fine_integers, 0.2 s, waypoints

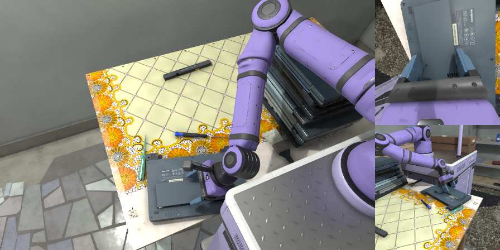R 434 324 55, 15 57 -81, 97 -25 0, 74. Camera 214 471 798, 50 -24 -83, -39 -92 4
43421,32444,5542,-21197,-16329,-6812,7400

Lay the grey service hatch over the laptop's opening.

43461,32484,5292,-21204,-16327,-6813,6763
